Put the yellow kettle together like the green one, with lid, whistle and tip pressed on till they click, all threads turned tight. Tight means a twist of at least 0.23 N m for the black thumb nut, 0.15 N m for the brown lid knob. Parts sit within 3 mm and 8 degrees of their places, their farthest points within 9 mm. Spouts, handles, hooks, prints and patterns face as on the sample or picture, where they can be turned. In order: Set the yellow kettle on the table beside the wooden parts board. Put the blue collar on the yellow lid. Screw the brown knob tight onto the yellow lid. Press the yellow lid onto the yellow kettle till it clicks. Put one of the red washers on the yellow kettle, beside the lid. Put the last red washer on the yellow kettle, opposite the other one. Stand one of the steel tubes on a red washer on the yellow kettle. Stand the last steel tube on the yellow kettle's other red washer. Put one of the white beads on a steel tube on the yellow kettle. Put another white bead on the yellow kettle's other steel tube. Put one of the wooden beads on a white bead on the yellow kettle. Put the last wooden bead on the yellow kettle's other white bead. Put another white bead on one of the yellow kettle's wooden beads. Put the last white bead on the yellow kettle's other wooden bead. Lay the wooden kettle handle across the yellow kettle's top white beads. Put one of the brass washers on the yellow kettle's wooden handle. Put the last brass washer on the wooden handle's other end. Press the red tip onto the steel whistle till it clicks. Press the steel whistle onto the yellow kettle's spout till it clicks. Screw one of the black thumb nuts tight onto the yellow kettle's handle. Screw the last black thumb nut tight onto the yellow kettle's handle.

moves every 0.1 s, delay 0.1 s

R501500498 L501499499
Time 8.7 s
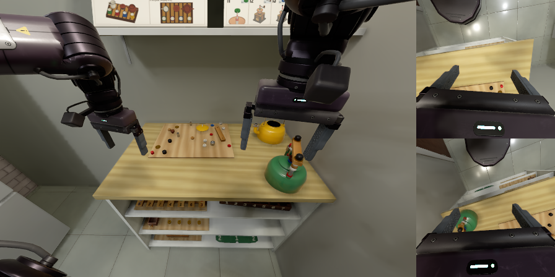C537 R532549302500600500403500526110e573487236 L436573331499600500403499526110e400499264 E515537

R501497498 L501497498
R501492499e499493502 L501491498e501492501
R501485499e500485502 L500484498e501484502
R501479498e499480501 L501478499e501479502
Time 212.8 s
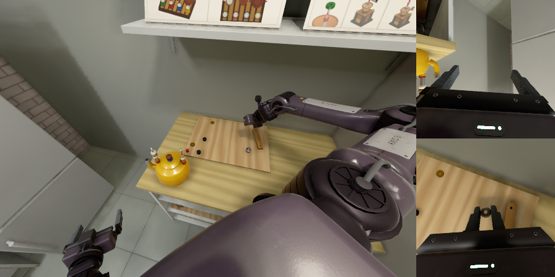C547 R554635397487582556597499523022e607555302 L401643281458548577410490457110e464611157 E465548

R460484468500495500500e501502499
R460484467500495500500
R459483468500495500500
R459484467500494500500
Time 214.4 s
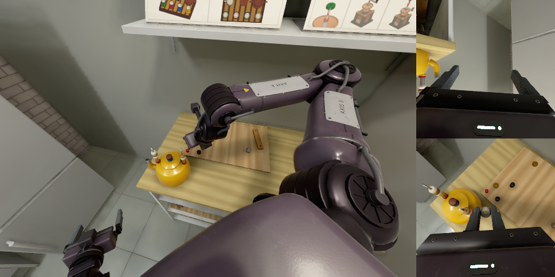C547 R482609342469582548584500555022e574543332 L402643281458548577410490457110e464611157 E465548

R476500479e459469504
R485501486499499500500e475479500
R494501493e490490499
R499500498500499501500
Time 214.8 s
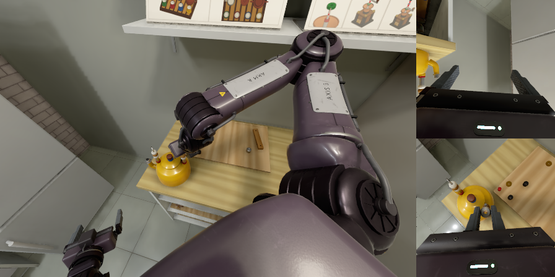C547 R473609334468582547582500557022e557529336 L402643281458547577410491457110e465611157 E465548

hold
hold
hold
hold
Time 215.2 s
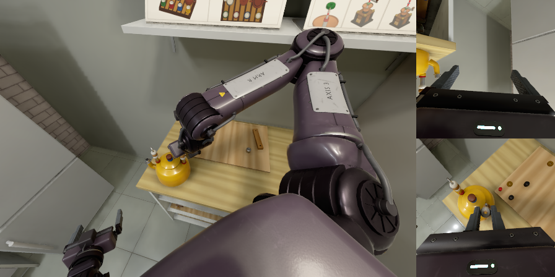C547 R473609334467582547582500558022e556529335 L402643281458548577410490457110e464611157 E465548

R498500503
R496501508
R495502509
R495502508
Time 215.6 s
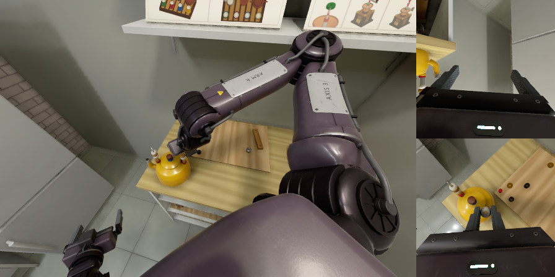C547 R471609337467582547582500558022e556529336 L402643281458548577410490457110e464611157 E465548

R497502504
R499502500
R500503499
R500503499
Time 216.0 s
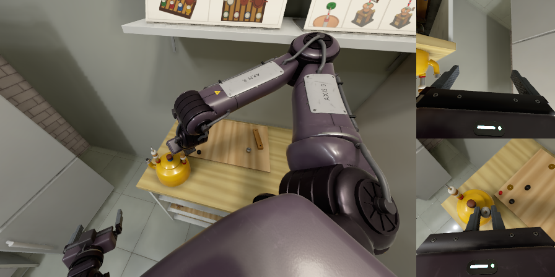C547 R470611338467582547582500558022e556531336 L402643281458548577410490457110e464611157 E465548

R500503499
R500504499
hold
hold
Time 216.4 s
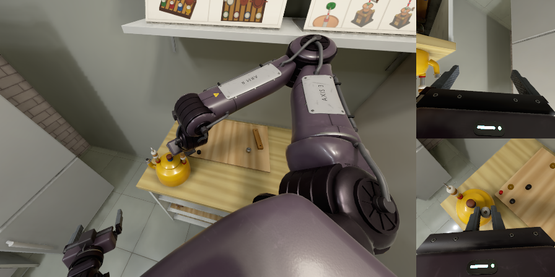C547 R470613339467582547582500558022e555532336 L402643281458548577410490457110e464611157 E465548

hold
R501505498
R501511498
R500517499
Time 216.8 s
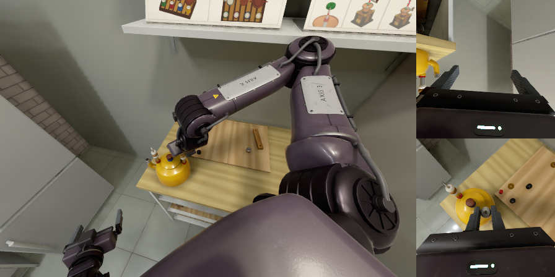C547 R470615338467582547582500558022e555533337 L402643281458548577410490457110e464611157 E465548

R500520499
R500516499
R500509499500500500511
R500503499
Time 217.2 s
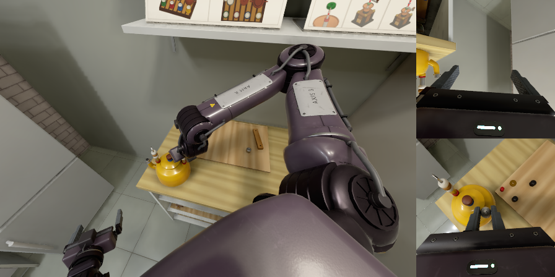C547 R470622338467582547582500558021e554536338 L402643280458548577410490457110e464611157 E465548

hold
hold
hold
hold
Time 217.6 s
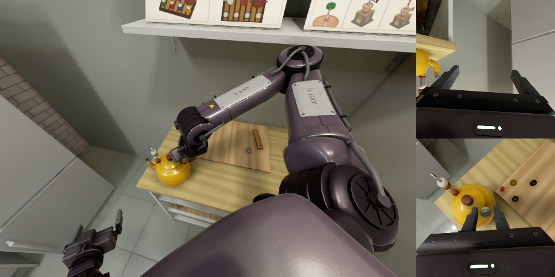C547 R470622339467582547582500558032e553537338 L402643281458548577410490457110e464611157 E465548

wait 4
R501500499
Re499498500
hold
hold
hold
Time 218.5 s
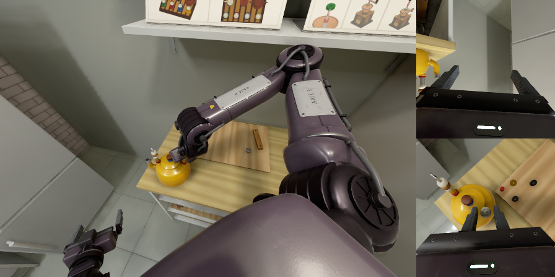C547 R470623339467582547582500558032e553537338 L402643280458548577410490457110e464611157 E465548

R501490499
R502479500500500500509
R505466501500501499500
R511460504499502499500
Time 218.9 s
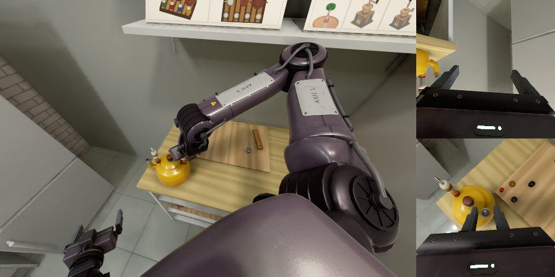C547 R471619339467582547582500558032e555535337 L402643280458548577410490457110e465611157 E465548

R526474513497504498500e536495489
R542495521495506497500e547510487
R547509523493507497500e547517485
R546515523492508497500e540521485
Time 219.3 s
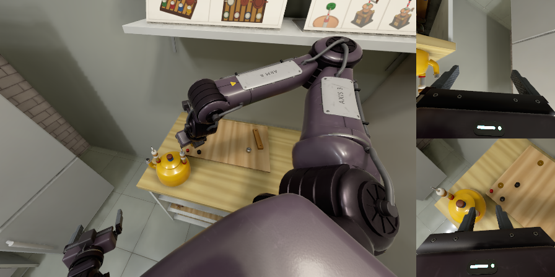C547 R482608344472585545585500553041e570533333 L402643281458547577410491457110e465611157 E465548

R544518522492509497500e538523484
R544520521493509498500
R545520521493508498500
R546520521493508497500
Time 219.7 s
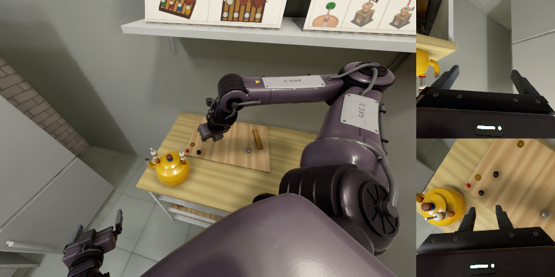C547 R501616354480591537591503541041e587543324 L402643281458548577410490457110e464611157 E465548

R545521522493508497500
R545520523493508498500
R545520522493508498500
R544520521493508498500
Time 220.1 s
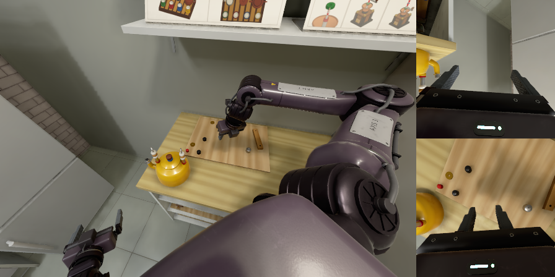C547 R522626365487595528595504530041e597551316 L402643281458548577410490457110e464611157 E465548

R544520521493508498500
R545519522493507497500
R545519521493507497500
R544520521493508498500
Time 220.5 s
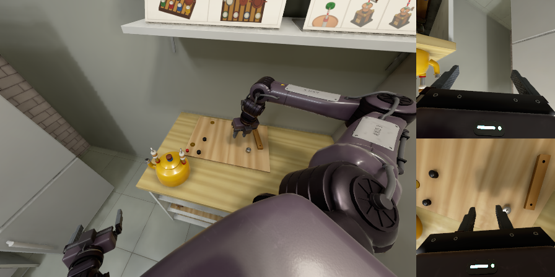C547 R542635375493598518598504518041e599553313 L402643281458548577410490457110e464611157 E465548

R544520521493508498500
R544519521493508497500
R541517520494507497500
R537515518495507498500
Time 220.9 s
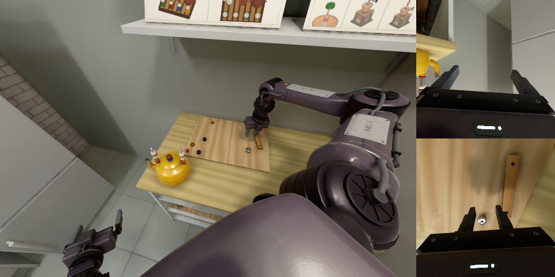C547 R564645385498600505600502504041e594552319 L401643280458548577410490457110e464611156 E465548

R528511513496505499500
R517506507498503499500
R508502502
hold
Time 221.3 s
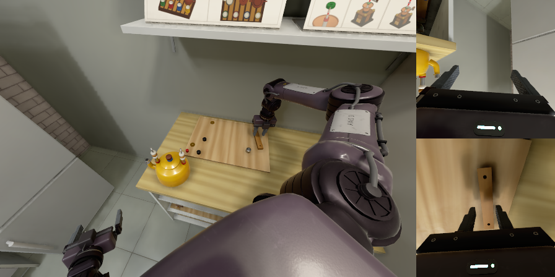C548 R574650390500600500600500498041e589553323 L401643280458548577410490457110e464611156 E465548

hold
R499498499500500500500
hold
hold
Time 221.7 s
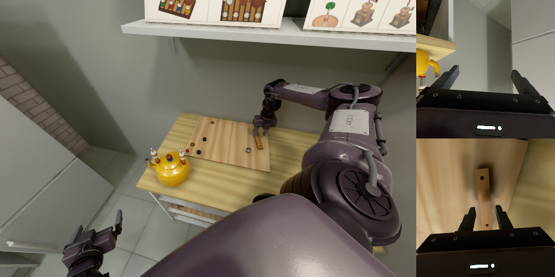C547 R575650391500600500600500498041e589553323 L401643280458547577410490457110e464611156 E465548

hold
hold
hold
R499499498
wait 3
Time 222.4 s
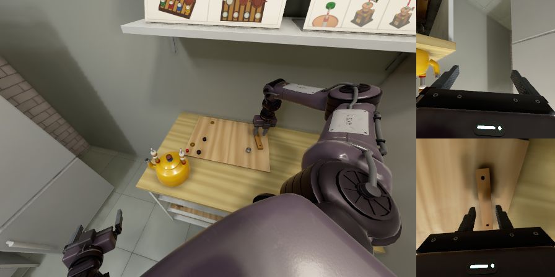C547 R574650391500600500600500498041e589553323 L401643280458548577410490457110e464611156 E465548

R500505498
R500512498
R500515498500501500500
R499514499
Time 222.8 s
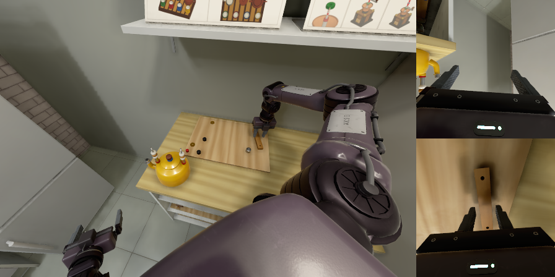C547 R574654390500600500600500497041e588553324 L401643280458548577410490457110e464611156 E465548

R499512499
R500510498
R500505498
hold
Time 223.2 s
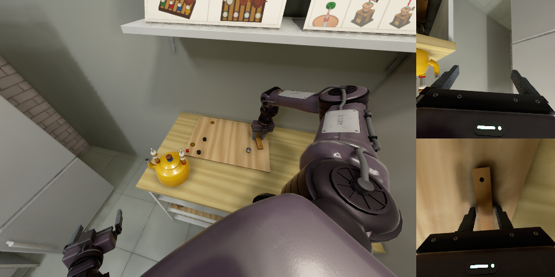C547 R574659390500600500600500497041e587555325 L401643280458548577410490457110e464611156 E465548

hold
R500498499500500500460
hold
hold
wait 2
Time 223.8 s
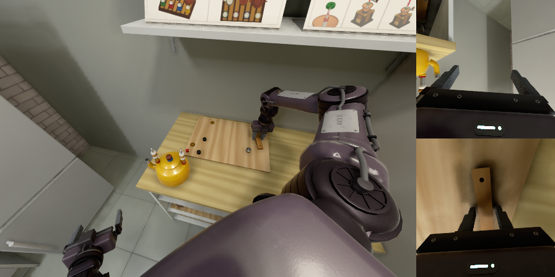C547 R574659390500600500600500497030e586555325 L401643280458548577410490457110e464611156 E465548

hold
hold
hold
R499490498
R498481498
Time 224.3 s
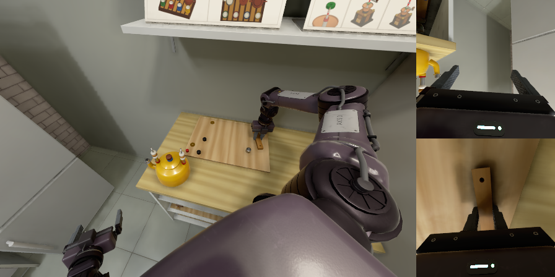C547 R574659390500600500600500497028e586555325 L401643280458548577410490457110e464611156 E465548

R494471496500498500500
R487465492500495500500
R475468486500490500500
R465475481500485499500
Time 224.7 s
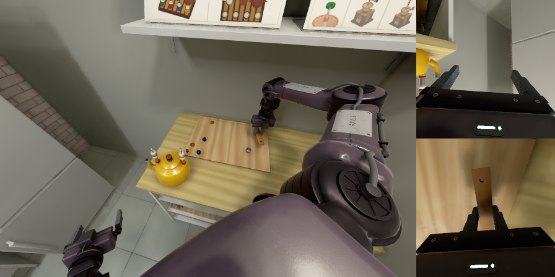C547 R570646388500600500600500502028e590553322 L401643280458547577410490457110e464611156 E465548

R458478479500482500500
R456478478499482500500
R456478478499482500500
R455478478500482500500
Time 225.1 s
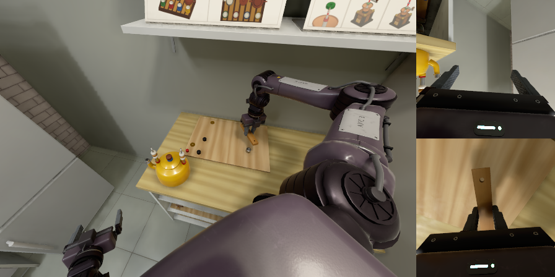C547 R549636379500600500595500532028e591551321 L401643280458548577410490457110e464611156 E465548

R456478477500482500500
R456478477500482500500e485485510
R456478478500482501500e483481511
R456477478500482501500e481480511
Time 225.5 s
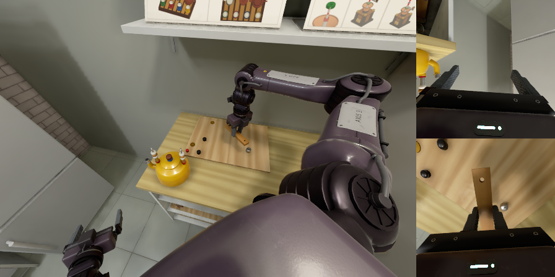C547 R532627371501600501584499554028e588547324 L402643280458548577410490457110e464611156 E465548

R459480479499482500500e478481512
R461481482499482500500e476479511
R461481484500484500500e472476510
R461480486500485500500e470473508
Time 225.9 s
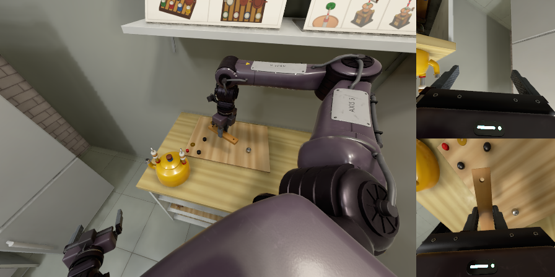C547 R514619363501600500566500575028e579539329 L402643280458548577410490457110e464611156 E465548

R457479489500485500500e464471507
R453479491500484501500e459471505
R451482493500483501500e456476504
R452486494500483500500e455482503
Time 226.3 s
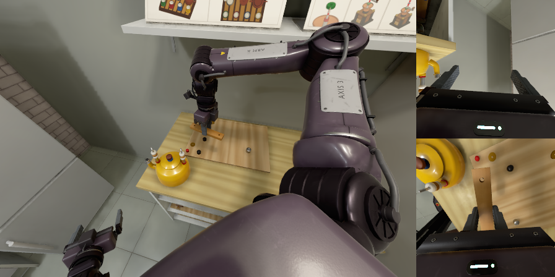C547 R495610359500600500546500589028e564526332 L402643280458548577410490457110e464611156 E465548

R452491494500482500500
R453495494500482500500
R455498494500483501500
R460499495500485501500
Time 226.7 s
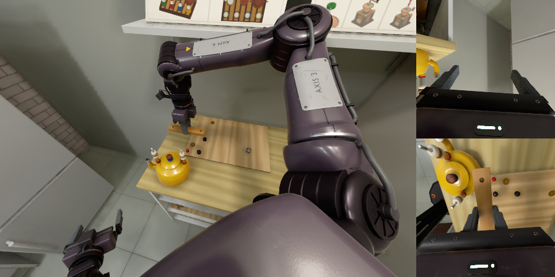C547 R474607357501600500520500598028e544520333 L402643280458548577410490457110e465611156 E465548

R472499496500489500500
R483499497501493500500
R493499498
hold
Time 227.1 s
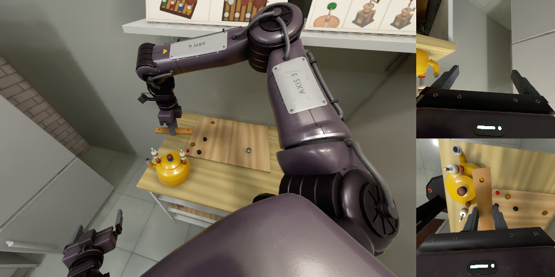C547 R462607356501600500506500600028e531520332 L402643280458548577410491457110e465611156 E465548

R502500500500500501500
hold
R501499499
hold
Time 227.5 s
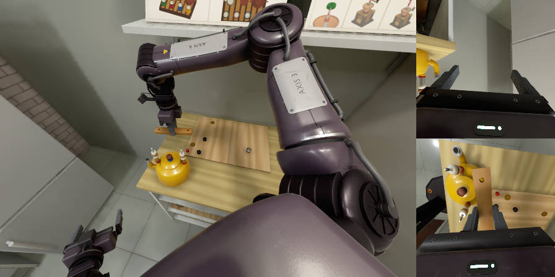C547 R462607356500600500505500600028e531520332 L402643280458548577410490457110e465611156 E465548

hold
hold
R502499500
hold
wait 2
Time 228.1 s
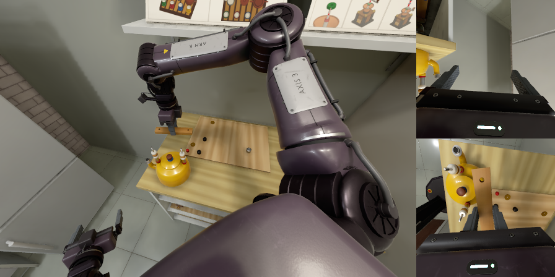C547 R463607356500600500505500600028e531520332 L402643280458548577410490457110e465611156 E465548

R498500492
R495502484
R492503476
R491503471
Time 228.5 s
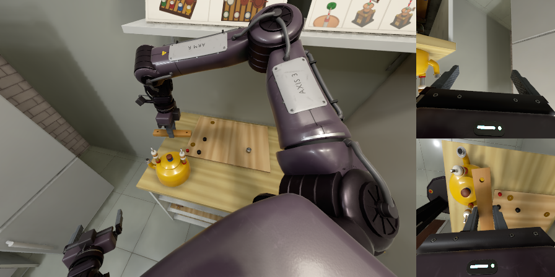C547 R460608350500600501506499600028e531520332 L402643280458548577410490457110e465611156 E465548

R490503470499500500500
R491503473
R494503481
R498502490500501500500
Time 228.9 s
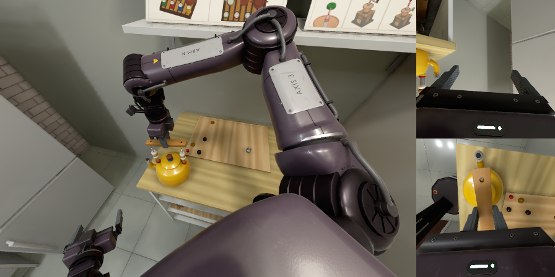C547 R456610340500600500506500600028e528521332 L402643280458548577410491457110e465611157 E465548

R500502495
R500503498
R501504499
R501503499
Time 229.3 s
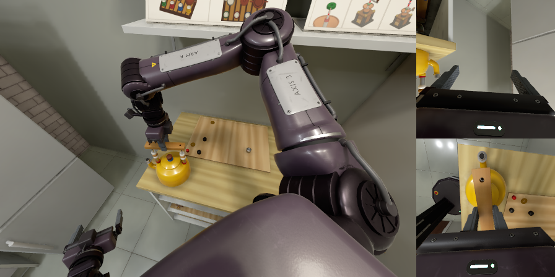C547 R456611338500600500506500600028e527521332 L402643280458548577410490457110e465611156 E465548

R501504499
R501504499
hold
R500500500
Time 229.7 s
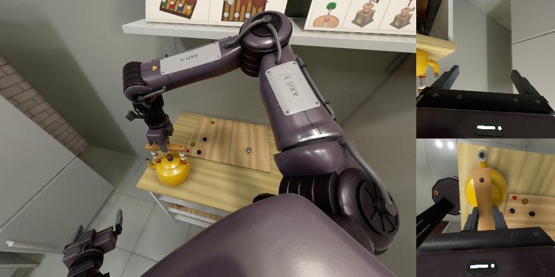C547 R456613338500600500506500600028e527522333 L402643280458548577410490457110e465611156 E465548

hold
hold
R501503499
R501507499
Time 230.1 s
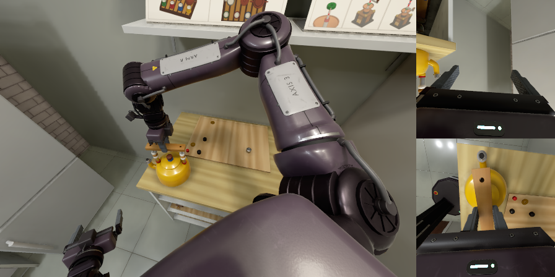C547 R456613339500600500506500600028e527523333 L402643280458548577410490457110e465611156 E465548

R501510499
R501510499
R501509499e497502500
R501510499
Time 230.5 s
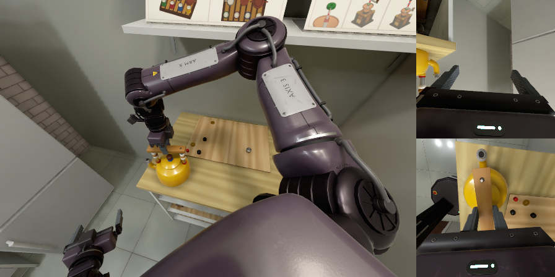C547 R456618339501600500506500600028e526524333 L402643280458548577410490457110e465611157 E465548

hold
hold
R501500499
hold
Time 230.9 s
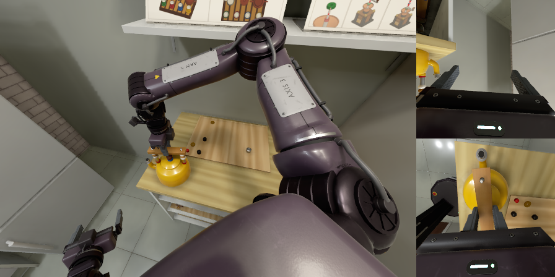C547 R456619339500600500506500600028e526525333 L402643280458548577410490457110e465611157 E465548

R501500499500500500510
hold
hold
R501500499500500499500
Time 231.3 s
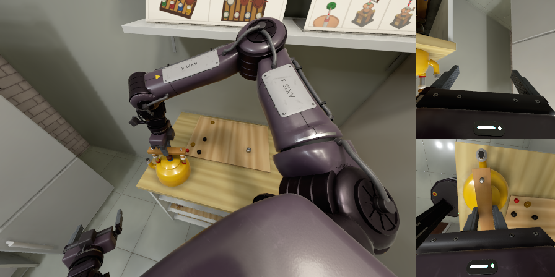C547 R456619339499600500506500600028e526525334 L402643280458548577410490457110e465611157 E465548

hold
hold
hold
hold
R501491499
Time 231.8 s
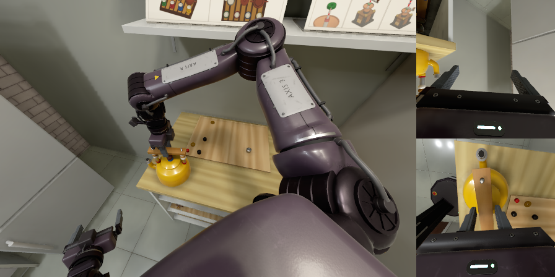C547 R456620338500600500506500600038e526525333 L402643280458548577410490457110e465611156 E465548

R501481500500500500503
R503468503500501501500
R506461508500502501500e511479492
R514470522501506503500e518484495
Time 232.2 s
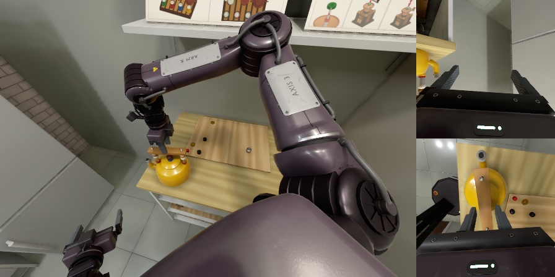C547 R457610340499600500507500600039e529519331 L402643280458548577410491457110e465611156 E465548

R520486535501509505500
R523501540501510505500
R523511540502510505500
R521518538503511505500
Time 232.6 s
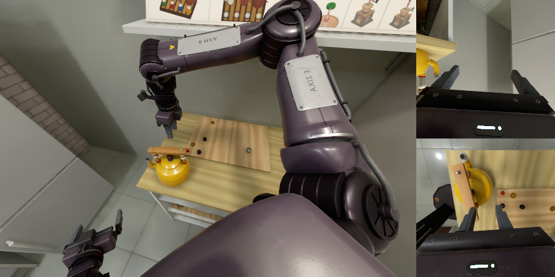C547 R463604353494600501519500598041e538519333 L402643281458547577410491457110e465611157 E465548

R521521538503512505500
R521522538503511505500
R522523539504511505500
R522523540504511505500e518523506
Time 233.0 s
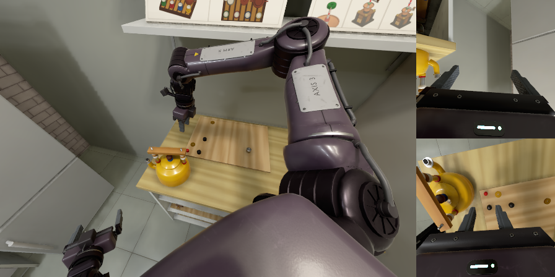C547 R473613370487599507535498594041e548526335 L402643280458548577410490457110e465611156 E465548

R523523540504511505500e517526506
R522523540503511505500
R522523539503511505500
R522522539504511505500
